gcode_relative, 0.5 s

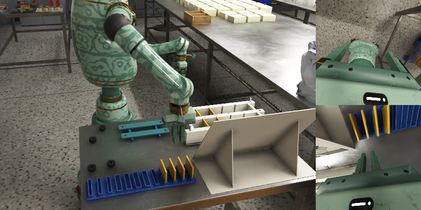R 181 -693 914, 1 0 -100, -100 0 -1, 15. L 411 13 836, 0 0 -100, 0 -100 0, 110. Base. Camera -110 -1563 1545, 21 86 -47, 97 -24 1

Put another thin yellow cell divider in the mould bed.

T1 G91 G1 X-65.5 Y-64.5 Z-12.2
